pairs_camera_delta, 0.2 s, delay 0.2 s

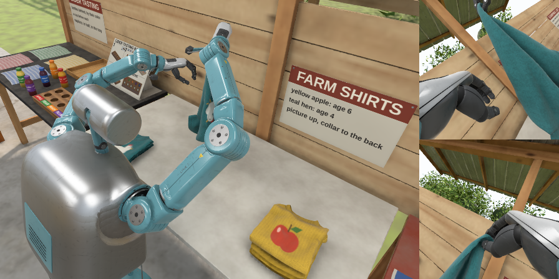R 43 -355 1031, 4 0 100, 35 -94 -2, 0, tips 15 43 122, 21 56 125, 5 55 124. L -85 -265 1249, 50 56 66, -79 60 9, 19, tips 15 -30 125, 21 -64 125, 4 -64 125. Base. Camera 906, 4 -80 -60

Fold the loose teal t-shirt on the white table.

R: position x=-6 y=-8 z=-3 rotation rx=+0.7 ry=+0.4 rz=-0.4 thumb thumb_x=+1 thumb_y=+14 thumb_z=-6 index index_x=-1 index_y=-12 index_z=-5 middle middle_x=-1 middle_y=-3 middle_z=-1 | L: position x=+0 y=+0 z=+0 rotation rx=-0.4 ry=-0.9 rz=+1.1 grip=+9 thumb thumb_x=+0 thumb_y=+4 thumb_z=+0 index index_x=+0 index_y=-4 index_z=+0 middle middle_x=+0 middle_y=-4 middle_z=+0 | base forward=+0 left=+0 turn_left=+0.0
